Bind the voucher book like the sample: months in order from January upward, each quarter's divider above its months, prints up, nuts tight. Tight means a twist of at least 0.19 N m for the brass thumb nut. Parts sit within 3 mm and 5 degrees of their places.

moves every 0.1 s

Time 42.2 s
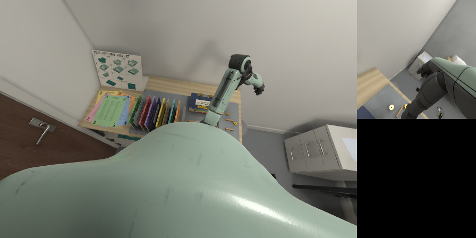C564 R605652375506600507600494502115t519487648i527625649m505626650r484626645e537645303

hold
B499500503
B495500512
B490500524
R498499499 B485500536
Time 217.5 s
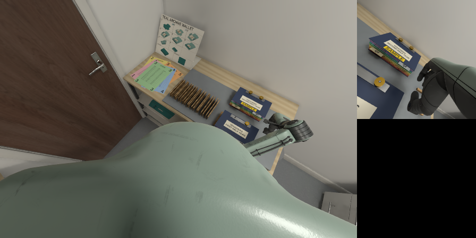C564 R642677323499600500560501580020t522529628i523584630m508552590r487548580e552652268

R547507485
R547510485
R546513485
R542516485
R537519488
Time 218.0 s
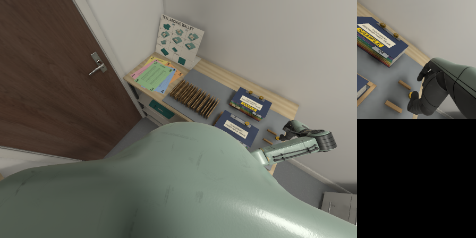C564 R667684315499600500560501580020t522529628i523584630m508552590r487548580e569641267

R525521492
R512520496
R504513499
R501504500
hold
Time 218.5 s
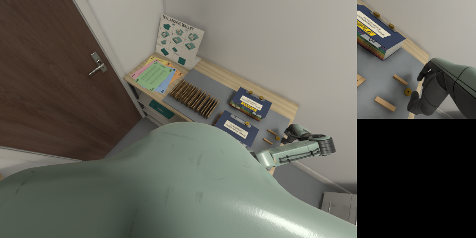C564 R672690313500600500560500580020t522529628i523584630m508552590r487548580e575637266

hold
R499511500501499500500
R499522500
R499527499
R500526500500500499500
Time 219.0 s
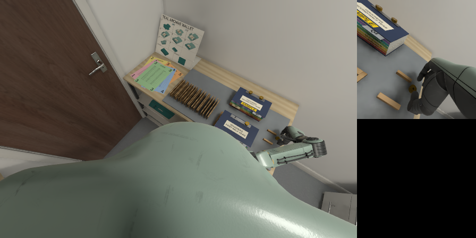C564 R672700313500600500559500580020t522529628i523584630m508552590r487548580e575637266

R500522500
R500515500
R500508500
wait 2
Rt500501500i500499500
Rt500504500i500495500
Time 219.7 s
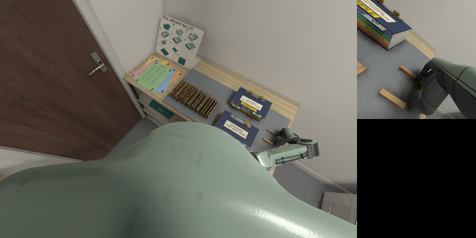C564 R672706313500600500559499580020t522529628i523584630m508552590r487548580e575637266

hold
Rt500504500i500495500
Ri500495500
Ri501495500
Rt500502500i501495500
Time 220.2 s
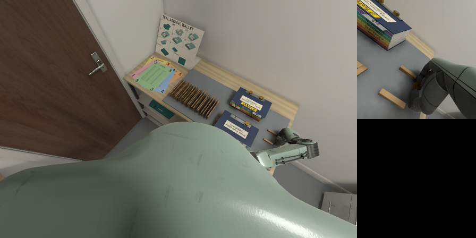C564 R672706313500600500559499580012t522534628i523577630m508552590r487548580e575637266

Rt500499500i500500501
Rt500503499i500497499m500500498r500500499
Rt501507497i501493496m500499496r500500496
R499499500t501510496i501491495
R500492500i502491496m500500496r500500496
